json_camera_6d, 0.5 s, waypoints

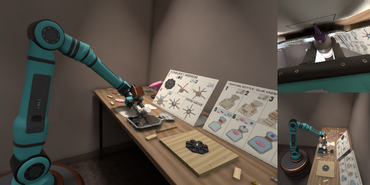R 21 115 945, 53 63 -57, 79 -13 60, 39. Base. Camera 408, 6 -96 -27
{"arm": {"position": [0.021, 0.115, 0.945], "rotation": [-0.309, 0.766, 0.564, 0.788, -0.125, 0.602], "gripper": 0.039}, "base": [0.000, 0.000, 0.000]}

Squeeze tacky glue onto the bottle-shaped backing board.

{"arm": {"position": [0.041, 0.087, 1.014], "rotation": [-0.306, 0.768, 0.563, 0.788, -0.127, 0.602], "gripper": 0.000}, "base": [0.000, 0.000, 0.000]}
